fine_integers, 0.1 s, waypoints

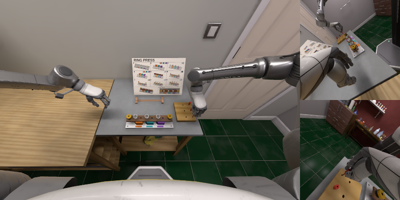R 474 -283 80, 1 -1 -100, -99 -17 -1, 3, tips 17 41 135, 26 60 136, 7 59 135, -11 44 69. L 497 293 122, 0 0 -100, -1 100 0, 35, tips 14 -25 134, 26 -77 135, 7 -76 135, -11 -43 71. Base. Head 0 50. Camera 133 0 607, 64 0 -77, 0 -100 0
47427,-28302,7996,-24028,20230,-134,274,1688,4071,13463,2621,6018,13611,668,5912,13547,-1079,4354,6911,49729,29304,12243,-100,31406,-15,3511,1441,-2521,13398,2564,-7668,13509,701,-7635,13518,-1075,-4308,7090,0,0,0,-13,8691

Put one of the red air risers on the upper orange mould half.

47415,-28368,9681,-24011,20139,-67,0,1752,4957,13170,2482,5429,13402,656,5626,13404,-1080,4352,6745,49718,29348,12199,34,31392,127,3500,1427,-2533,13398,2572,-7704,13556,697,-7722,13527,-1077,-4318,7049,6,21,5,-113,8680
